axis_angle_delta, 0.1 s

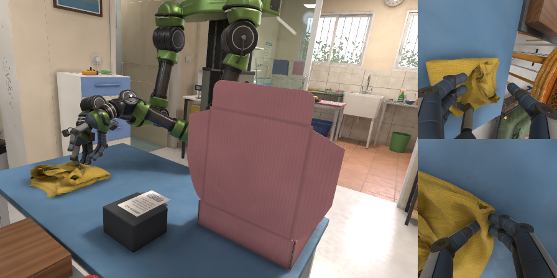R 554 -93 772, 7 2 -100, -78 -62 -7, 11, tips 0 -20 145, 12 10 147, -12 7 148. L 586 25 867, 52 10 -84, 83 16 53, 69, tips 0 44 146, 12 -43 147, -12 -43 147. Base. Camera 880 909 1188, -68 -68 -28, -72 69 8

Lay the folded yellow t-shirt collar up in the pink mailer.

right position: 0.0 0.0 -0.3; rotation: -0.32 0.95 0.00 0.3; gripper: 0.6; thumb: 0.0 -0.1 0.1; index: 0.0 -0.7 -0.1; middle: 0.0 -0.7 -0.1
left position: 0.0 0.0 0.0; gripper: 7.0; thumb: 0.0 0.0 0.0; index: 0.0 0.0 0.0; middle: 0.0 0.0 0.0
base: 0.0 0.0 0.0
